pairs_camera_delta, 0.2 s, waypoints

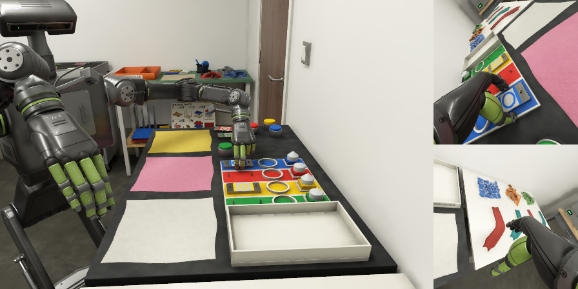R -215 79 509, 2 92 39, 77 24 -59, 96, tips 15 -12 123, 21 106 124, 4 106 125, -13 107 122, -28 104 102. L 75 60 1068, 2 94 35, -4 -35 93, 61, tips 15 -9 124, 24 -84 125, 6 -85 126, -10 -43 58, -22 -42 53. Base. Camera 494, -2 -92 -38

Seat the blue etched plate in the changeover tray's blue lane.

R: position x=+0 y=+0 z=+0 rotation rx=+0.0 ry=+0.0 rz=-0.1 | L: position x=+0 y=+2 z=+1 rotation rx=-0.1 ry=+0.0 rz=+0.1 grip=+6 thumb thumb_x=+0 thumb_y=+4 thumb_z=+0 index index_x=+0 index_y=-1 index_z=+0 middle middle_x=+0 middle_y=-1 middle_z=+0 ring ring_x=+0 ring_y=+2 ring_z=+5 little little_x=+1 little_y=+2 little_z=+5 | base forward=+0 left=+0 turn_left=+0.0
